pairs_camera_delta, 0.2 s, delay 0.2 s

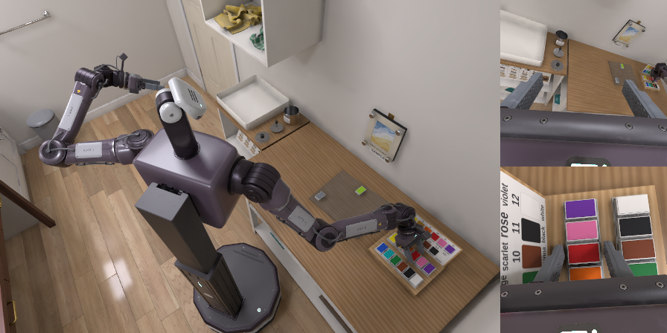R 662 354 1191, 40 86 32, -82 49 -28, 54. L -380 -338 1241, 89 5 46, 40 39 -83, 110. Base. Camera 1260, -11 -62 -78

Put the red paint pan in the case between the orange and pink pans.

R: position x=-5 y=-14 z=-16 rotation rx=+0.1 ry=+0.3 rz=-0.2 grip=+26 | L: position x=+0 y=+0 z=+0 rotation rx=+0.0 ry=+0.0 rz=+0.0 | base forward=+0 left=+0 turn_left=+0.0
